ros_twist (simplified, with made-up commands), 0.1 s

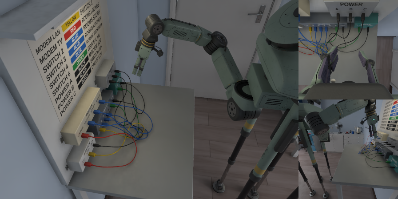R 733 -144 282, 32 -1 -95, -1 -100 1, 61. Base. Camera 530 758 894, 12 -74 -67, -99 -16 0

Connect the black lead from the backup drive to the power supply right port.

twist: {linear: {x: -0.175, y: 0.165, z: 0.014}, angular: {x: -0.05, y: -0.08, z: 0.08}}
gripper: {position: 0.100}
cmd_vel: {linear: {x: 0.000, y: 0.000}, angular: {z: 0.00}}
